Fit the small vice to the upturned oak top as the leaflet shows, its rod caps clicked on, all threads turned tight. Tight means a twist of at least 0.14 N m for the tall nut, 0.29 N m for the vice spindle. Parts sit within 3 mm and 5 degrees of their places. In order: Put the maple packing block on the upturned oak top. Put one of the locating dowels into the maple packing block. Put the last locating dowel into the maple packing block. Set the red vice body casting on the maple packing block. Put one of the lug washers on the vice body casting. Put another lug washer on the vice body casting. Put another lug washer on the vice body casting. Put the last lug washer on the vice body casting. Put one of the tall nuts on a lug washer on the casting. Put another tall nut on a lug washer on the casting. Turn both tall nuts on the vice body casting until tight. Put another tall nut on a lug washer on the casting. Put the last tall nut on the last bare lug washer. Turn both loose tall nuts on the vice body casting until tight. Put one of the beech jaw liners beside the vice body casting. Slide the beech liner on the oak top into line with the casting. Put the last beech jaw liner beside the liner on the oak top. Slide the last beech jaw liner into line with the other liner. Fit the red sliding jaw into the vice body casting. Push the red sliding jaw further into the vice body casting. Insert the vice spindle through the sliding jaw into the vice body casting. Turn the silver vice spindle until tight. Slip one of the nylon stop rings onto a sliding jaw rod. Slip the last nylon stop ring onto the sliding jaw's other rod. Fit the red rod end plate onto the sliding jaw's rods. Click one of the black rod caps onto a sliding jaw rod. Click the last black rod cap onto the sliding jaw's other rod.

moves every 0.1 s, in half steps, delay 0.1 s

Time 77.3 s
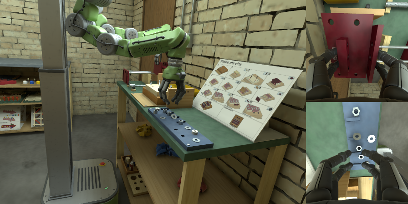C516 R524552444499600500405499468024t518480646i518520647m482520646r482480647e451499468 L524526633499600499406498465080t518549647i518453647m482453647r482549647e457480597

L491442421e489470462
Re503498500 L493456412e483478455
L492468407501500498500
L492476404
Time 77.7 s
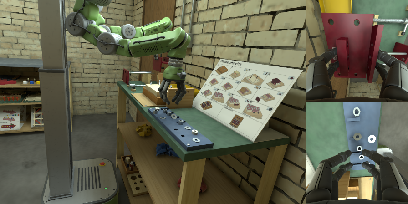C516 R525552445499600500405499468024t518480646i518520647m482520646r482480647e451498468 L522519617498600499406498465080t518549647i518453647m482453647r482549647e453477589

L492478404500500497500
L492478407501500496500
R496498499 L491480408
L488482409
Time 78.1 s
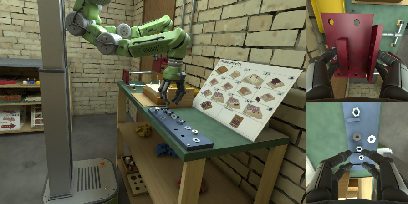C516 R525552444499600500405499468024t518480646i518520647m482520646r482480647e451499468 L520519598499600500406499465080t518549647i518453647m482453647r482549647e448478579

Re503502500 L486482408e482488464
L484480408e487496468
L484480408e488498469
L482480410e491498468
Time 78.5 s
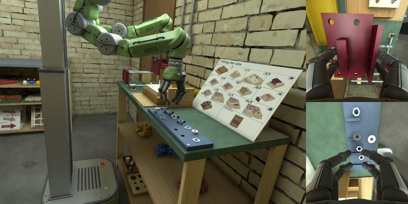C516 R525552444499600500405499468024t518480646i518520647m482520646r482480647e451499468 L517520579500600500406500465080t518549646i518453647m482453647r482549647e443479571

L482480410e491496468
L482480410e493494470
L481482411499502502500e497492470
L481482411e497490470
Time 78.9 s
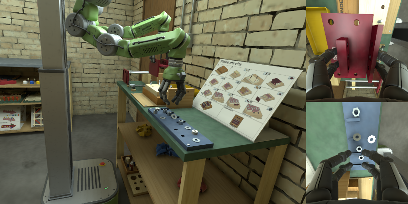C516 R525552444499600500405499468024t518480646i518520647m482520646r482480647e452499468 L514520560500600500406500465080t518549647i518453647m482453647r482549647e440481565

L480484413499500502500
L478486412
L478490412
L480498413
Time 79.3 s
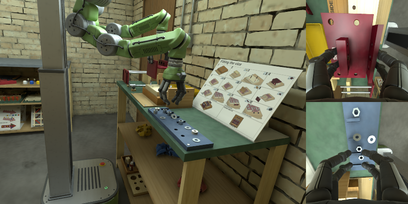C516 R525552444499600500405499468024t518480646i518520647m482520646r482480647e452500468 L510520539499600501406499465080t518549647i518453647m482453647r482549647e439480557

L482506417
L487516420
L491524428
L496528442
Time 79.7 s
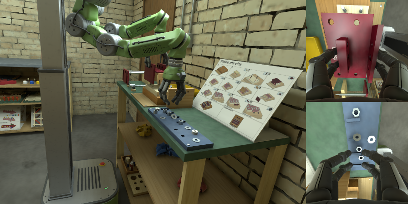C516 R524552444499600500405499468024t518480646i518520647m482520646r482480647e452500468 L508525523499600501406499465080t518549647i518453647m482453647r482549647e439481552

L500526460
L501520478498500496500
L500510493
L497496500
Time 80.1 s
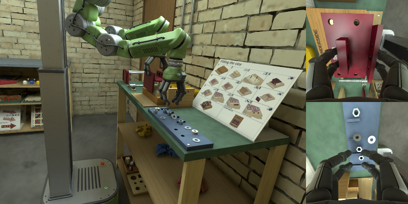C516 R525552444499600500405499468024t518480646i518520647m482520646r482480647e451500468 L508535513499600500406500465080t518549647i518453647m482453647r482549647e440486548

hold
hold
hold
hold
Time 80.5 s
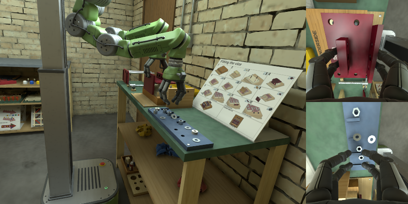C516 R524552444499600500405499468024t518480646i518520647m482520646r482480647e451499468 L508536513500600500406500465080t518549647i518453647m482453647r482549647e440487548

L498490503
L499496504500500500500
L496496505
L496486502
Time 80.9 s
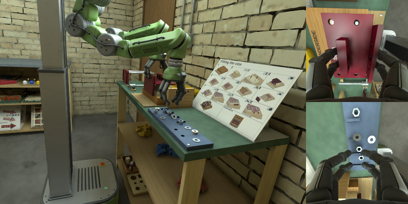C516 R525552444499600500405499468024t518480646i518520647m482520646r482480647e452500468 L509538513500600500406500465080t518549647i518453647m482453647r482549647e440488548

Le510498497
hold
hold
hold
hold
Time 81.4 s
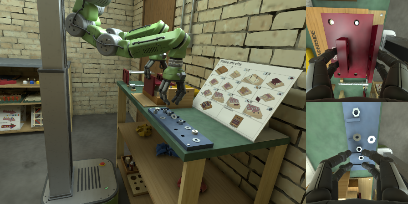C516 R525552444499600500405499468024t518480646i518520647m482520646r482480647e452500468 L509538513500600500406500465080t518549647i518453647m482453647r482549647e440488548

hold
L496480502
hold
hold
L496480502
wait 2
L494482501
L494484501
L494488501
L496494499
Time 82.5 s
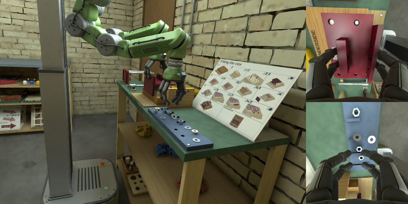C516 R525552444499600500405499468024t518480646i518520647m482520646r482480647e452500468 L508538513500600500406500465080t518549647i518453647m482453647r482549647e440488548

L496500499
L496504499
L496508502
L496510502
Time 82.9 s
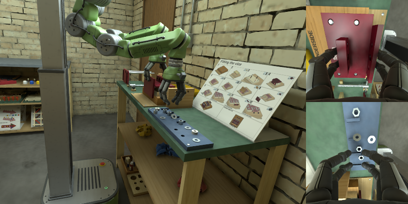C516 R525552444499600500405499468024t518480646i518520647m482520646r482480647e452500468 L508542513500600500406500465080t518549647i518453647m482453647r482549647e440491548

L496510502
L496504502
L494494501
hold
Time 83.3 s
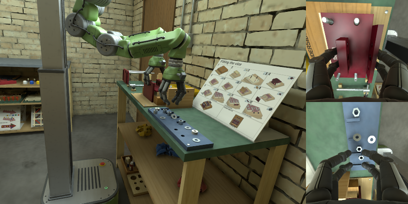C516 R525552444499600500405499468024t518480646i518520647m482520646r482480647e452499468 L508547513500600500406500465080t518549646i518453647m482453647r482549647e439493548

hold
hold
L494502501500502500500t500486499i500522498m500522498r500479498
Lt500499500i500500501m500500501r500500501
L494502501t500501500i500499500m500499500r500501500
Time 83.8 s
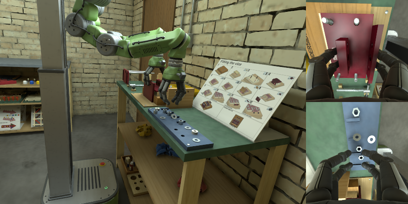C516 R524552444500600500405500468024t518480646i518520647m482520646r482480647e452499468 L508547513500600499406500465082t518549646i518452647m482452647r482549647e439493548

L496502502500500503500t500502500i500499500m500499500r500501500
Lt500502500i500499500m500499500r500502500
L496500502t500503500i500498500m500498500r500502500
L496482502t500508500i500492500m500491500r500509500e501498498
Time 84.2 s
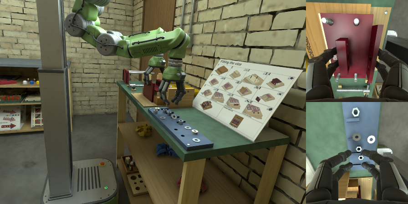C516 R524552444499600500405499468024t518480646i518520647m482520646r482480647e452500468 L508547513499600500406499465086t518552646i518449647m482450647r482552647e440492548

L495462504t500507500m500492500r500507500e503490500
L495446506t500504500r500504499
L496444512m500498499
L497454535500502500500
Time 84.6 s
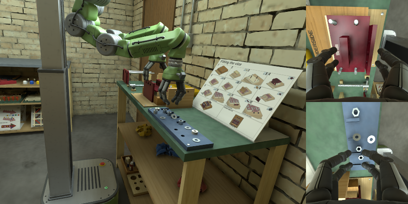C516 R524552444500600500405500468024t518480646i518520647m482520646r482480647e452499468 L508538514499600499406499466100t518558647i518442647m482442647r482558647e440489548

L496464559500506500500
L493478587502508501500r500501500
L494488605502508501500
L494496612500510500500
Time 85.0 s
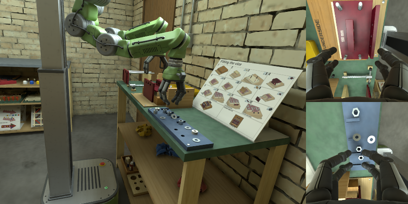C516 R524552444499600500405500468024t518480646i518520647m482520646r482480647e452499468 L508533528500600500405500470100t518558647i518442647m482442646r482558646e438487553

Re501498498 L494500612500510500500e483516540
Re500496500 L492500611502510501500e487518538
L492502611502510501500
L494502612502510501500
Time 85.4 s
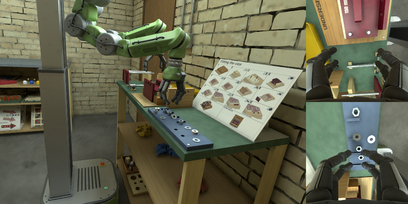C516 R524552444500600500405500468024t518480646i518520647m482520646r482480647e452499468 L507533551500600499403499477100t518558647i518442647m482442646r482558646e434490562

L494502612503508500500
L494502612503508500500
L492502611500510500500
L493502610500510500500
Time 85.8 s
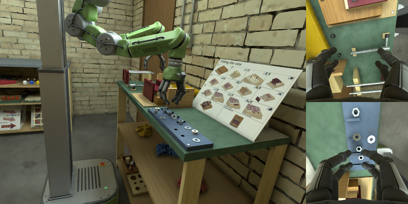C516 R524552444500600500405500468024t518480646i518520647m482520646r482480647e452499468 L506533575500600499401500483100t518558647i518442647m482442646r482558646e432492569

L495502611503510500500e509494534
L494502612503510500500e511492536
L493500610501508498500
L493502610501508498500
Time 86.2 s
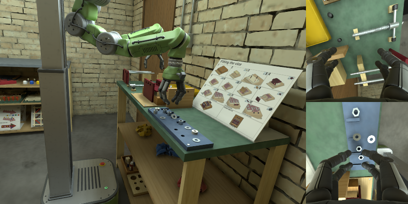C516 R524552444500600500405500468024t518480646i518520647m482520646r482480647e452499468 L505534601500600499400500491100t518558647i518442647m482442646r482558646e435491579

L493502610503510500500
L494502605503510500500
L494500595501508498500
L495500581501506498500
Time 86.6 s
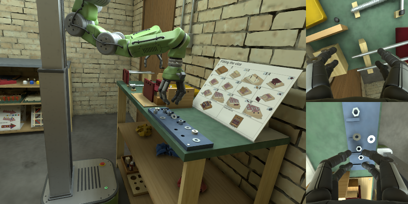C516 R524552444500600500405500468024t518480646i518520647m482520646r482480647e452499468 L505535623500600499400500498100t518558647i518442647m482442646r482558646e439491588

L497500565503504500500
L497498548503504500500
L497498530
L498498513
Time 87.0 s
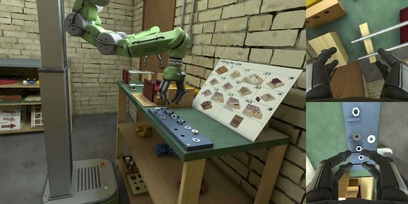C516 R524552444500600500405500468024t518480646i518520647m482520646r482480647e452499468 L504535634500600499400500501100t518558647i518442647m482442646r482558646e441490593

L498498503
hold
hold
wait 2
L500502497
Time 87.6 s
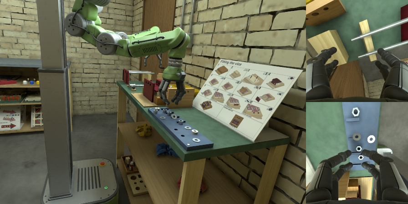C516 R524552444500600500405500468024t518480646i518520647m482520646r482480647e452499468 L504535635500600500400500501100t518558647i518442647m482442646r482558646e441490594

Re503498500 Le504508501
hold
hold
hold
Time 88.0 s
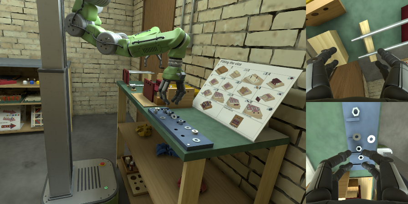C516 R524552444499600500405499468024t518480646i518520647m482520646r482480647e452498468 L505535635500600500400500501100t518558647i518442647m482442646r482558646e442491594

hold
Lt500502501i500498500m500498501r500502501
Lt500507501i500493500m500493501r500507501
Lt500509501i500488500m500488501r500512501
Lt500513500i500486500m500487500r500513500
Lt500509499i500490499r500509499
Lt500506499
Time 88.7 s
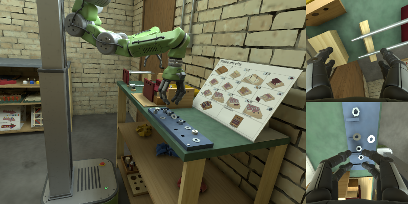C516 R524552444499600500405499468024t518480646i518520647m482520646r482480647e452498468 L505535635500600500400500501126t518570648i518428647m482428647r482572647e442491594

hold
hold
hold
Rt500494502i500507502m500507502r500493502
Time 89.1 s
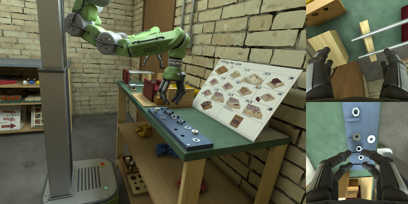C516 R524552444499600500405499468024t518480646i518520647m482520646r482480647e452498468 L505535635500600500400500501126t518574647i518426646m482426647r482574646e442491594

Rt500481505i500523505m500523505r500476505
Rt500458503i500539503m500541503r500461503
Rt500454499i500545498m500545499r500457499
Rt500468496i500535495m500535495r500465495
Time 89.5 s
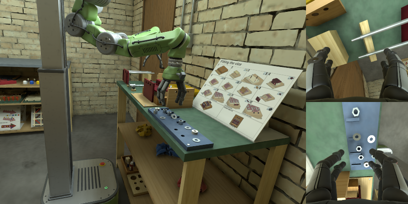C516 R524552444499600500405499468080t518451652i518547652m482548652r482453652e452498468 L505535635500600500400500501126t518574647i518426646m482426647r482574646e442491594

Rt500483495
Rt500493497r500491497
hold
hold
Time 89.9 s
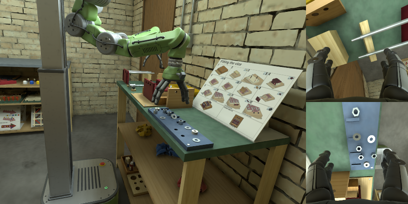C516 R524552444499600500405499468126t518426646i518574647m482574647r482427647e452498468 L505535635500600500400500501126t518574647i518426646m482426647r482574646e442491594

R498500499t500505501i500498500m500498500r500502500 Lt500497500i500503500m500502500r500497500
R500500497503500500500t500515501i500492500m500492500r500508500 Lt500492500i500508500m500508500r500492500
R498500496i500488500m500488500r500512500 Lt500488500i500512500m500512500r500488500
R498500496504498501500t500510500i500489500m500488500r500511500 Lt500489500i500512500m500510499r500488500
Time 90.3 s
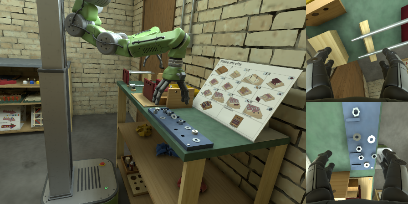C516 R524552444500600501405500468113t518437647i518566647m482566647r482434647e452498468 L505535635500600500400500501117t518566647i518434647m482434647r482566647e442491594

R501502496t500505500i500490500m500489500r500511500 Lt500492500i500512500m500510499r500489500
R501502496504500501500t500505500i500489500m500489500r500511500 Lt500494500i500512500m500510500r500488500
R499500494506500502500i500489500m500489500r500511500 Lt500496500i500512500m500512500r500488500
R500500493506500502500t500505500i500490500m500489500r500511500 Lt500495500i500512500m500512500r500488500
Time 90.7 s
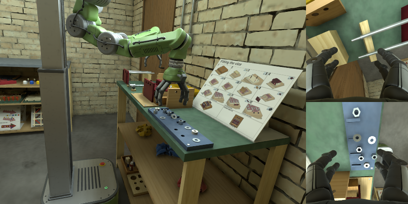C516 R525553443499600504406500467096t518443647i518555647m482555647r482446647e453498467 L505535635500600500400500501095t518557647i518446647m482444647r482554647e442491594

R500502493506500502500t500506499i500489497m500488496r500511496 Lt500493500i500512500m500511500r500488500
R500502493506500502500t500508499i500489493m500488492r500512492 Lt500492500i500512500m500512500r500488500
R500502493506500502500t500508500i500488489m500488487r500512487 Lt500491500i500512500m500512500r500488500
R502502491506498502500t500509497i500488486m500488487r500512487 Lt500491500i500512500m500512500r500488500
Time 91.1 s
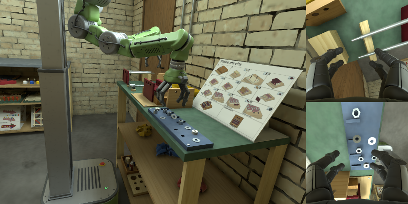C516 R525553442497600508406500467074t518451646i518541643m482539642r482460642e455497466 L505535635500600500400500501074t518549647i518460647m482458647r482540647e442491594

R502504491508498503500t500509494i500489490m500489491r500511491 Lt500491500i500512500m500512500r500488500
R502504491508500503500t500509491i500489494m500490496r500510496 Lt500491500i500512500m500512500r500488500
R500504490509500502500t500510488i500497498m500498499r500503499 Lt500489500i500511500m500512500r500488500
R500506490509498502500t500511490i500496500m500496500r500504500 Lt500488500i500505500m500506500r500494500
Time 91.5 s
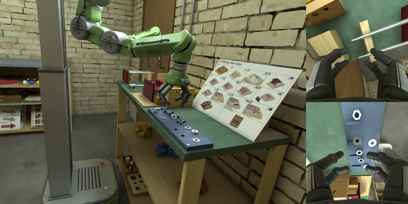C516 R526554440495599514406500466049t518462639i518527631m482526631r482473631e458497463 L505535635500600500400500501049t518538647i518474647m482472647r482526647e442491594

R501504488508498503500t500509493i500497500 Lt500488500i500505500m500506500r500495500
R502506491508500503500t500507497i500497500 Lt500487500
R502506491508500503500t500500501m500499499r500502499 Lt500494498i500511497m500511497r500489497
R500506493506500502500i500492497m500493497r500508497 Lt500498500i500501500m500502500r500499500
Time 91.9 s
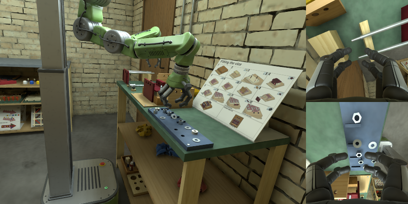C516 R526556438492598520406500466035t518473631i518524631m482524631r482476631e462496460 L505535635500600500400500501028t518523647i518480647m482479647r482520647e442491594

R500506493504500501500t500503500i500500499m500500499r500500499 Lt500498500r500501500
R498506496504500501500i500501500m500501500r500499500
R500506497504500501500
R500506497t500501499m500502501r500498501 Lm500499500
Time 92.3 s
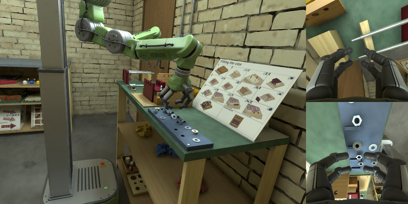C516 R527557437491597524406500465031t518476631i518523630m482523630r482478630e464496458 L505535635500600500400500501024t518520647i518481647m482481647r482519646e442491594

R500504497503498500500
R498504499
R498504499
R498504499
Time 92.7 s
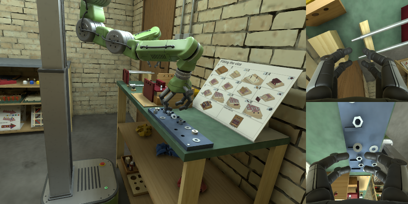C516 R527559437491596525406500465032t518476630i518524630m482524630r482476630e465496457 L505535635500600500400500501024t518520647i518480647m482480647r482520646e442491594

hold
R497502500
R497502500
R497502500
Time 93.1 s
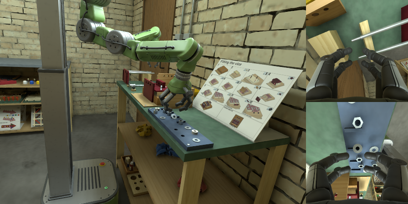C516 R527560437491596525406500465032t518476630i518524630m482524630r482476630e465496457 L505535635500600500400500501024t518520647i518480647m482480647r482520646e442491594

R498500499
hold
hold
hold
R494512501502502501500
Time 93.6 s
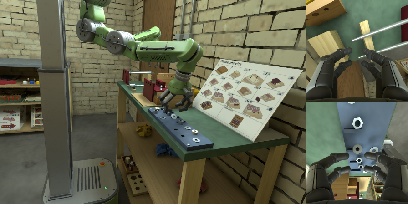C516 R527560436491596525406500465032t518476630i518524630m482524630r482476630e465496457 L505535635500600500400500501024t518520647i518480647m482480647r482520646e442491594

R494526501
R496528499502502501500
R498520499
R497510500
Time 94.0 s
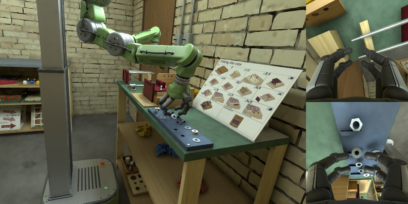C516 R526565436490596527406499466032t518476630i518524630m482524630r482476630e465498457 L505535635500600500400500501024t518520647i518480647m482480647r482520646e442491594

R497502500
hold
hold
Rt500506500i500495500m500495500r500505500
hold
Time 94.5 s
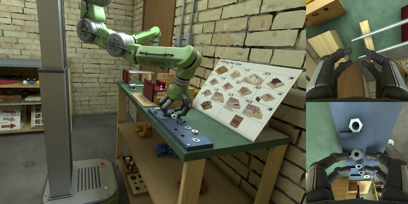C516 R526566437490596526406500466030t518477630i518523630m482523630r482477630e465499457 L505535635500600500400500501024t518520647i518480647m482480647r482520646e442491594

hold
Rt500502500i500495500m500495500r500505500
Rt500501500i500495500m500495500r500505500
Rt500502500r500505500
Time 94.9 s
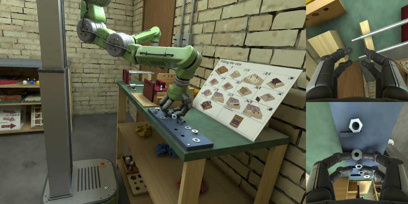C516 R526566437490596526406500466020t518482630i518518630m482518630r482482630e465499457 L505535635500600500400500501024t518520647i518480647m482480647r482520646e442491594

Rt500498500i500501500m500495500r500505500
Ri500501500m500495500r500505500
Rr500505500
Rm500495500r500505500
